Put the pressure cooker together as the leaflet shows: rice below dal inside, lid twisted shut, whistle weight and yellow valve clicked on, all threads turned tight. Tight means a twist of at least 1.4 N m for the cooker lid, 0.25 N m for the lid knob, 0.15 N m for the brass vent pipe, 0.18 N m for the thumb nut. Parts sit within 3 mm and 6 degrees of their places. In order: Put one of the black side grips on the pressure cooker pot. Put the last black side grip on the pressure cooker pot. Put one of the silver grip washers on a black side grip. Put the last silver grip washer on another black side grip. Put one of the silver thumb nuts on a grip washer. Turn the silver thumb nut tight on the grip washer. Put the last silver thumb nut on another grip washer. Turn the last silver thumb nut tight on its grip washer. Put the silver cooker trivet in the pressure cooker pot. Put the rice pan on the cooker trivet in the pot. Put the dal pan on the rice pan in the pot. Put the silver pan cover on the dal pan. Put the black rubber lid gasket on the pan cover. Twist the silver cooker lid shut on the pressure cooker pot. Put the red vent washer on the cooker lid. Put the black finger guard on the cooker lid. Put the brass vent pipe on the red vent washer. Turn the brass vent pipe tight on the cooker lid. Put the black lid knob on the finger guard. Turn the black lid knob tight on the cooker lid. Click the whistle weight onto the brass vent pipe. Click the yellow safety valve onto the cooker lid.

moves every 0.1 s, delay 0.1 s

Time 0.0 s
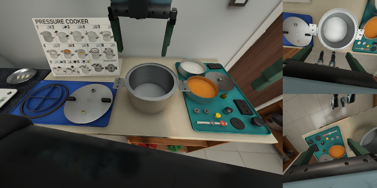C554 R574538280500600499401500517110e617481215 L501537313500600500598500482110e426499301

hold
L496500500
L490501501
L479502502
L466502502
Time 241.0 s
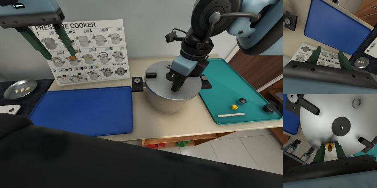C554 R534568308500600500561500579032e603514275 L441542316500600500404500471055e377519285

R500500500500443500500
R500500500501443499500e501509503
R500500500501443499500
R500500500500443499500
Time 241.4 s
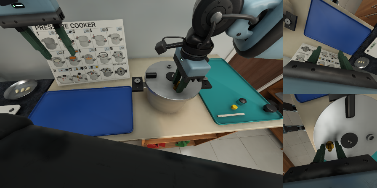C554 R534568308500600500480500598032e604519276 L441542316500600500404500471055e377519285

R500501500499443500500e500510503
R500500501500442500500
R500500500501443500500
R500500500501442499500
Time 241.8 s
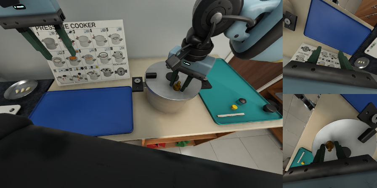C554 R534568308500600500414500551032e604523277 L441542316500600500404500471055e377519285

R500500500500443499500e499505502
R499500500500443499500
R499500500501443499500
R500500500500455499468
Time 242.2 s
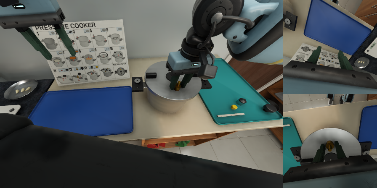C554 R534568308500600500405500469032e604526279 L441542316500600500404500471055e377519285

R501500500500478500500
R500500500500494500500
hold
hold
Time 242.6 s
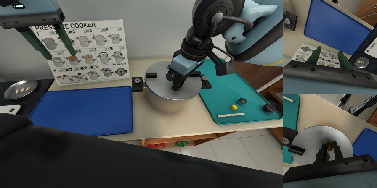C554 R534568308500600500426500433022e604528279 L441542316500600500404500471055e377519285

hold
R500501500500525500504
R500501500500549501500e501490497
R500501500500558501500
R500501500500558501500
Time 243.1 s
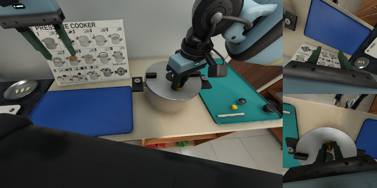C554 R534568308500600500407500463022e604526279 L441542316500600500404500471055e377519285

R499501500499559501500
R499501500500560501500e501492498
R499501500500559501500
R499501500500559502500e501490496
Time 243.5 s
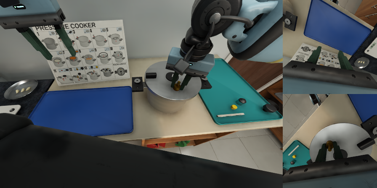C554 R534568308501600500412501547022e603523278 L441542316500600500404500471055e377519285

R499501500500559502500
R499501500500559501500
R499501500500559501500e500489496
R499501500500559501500
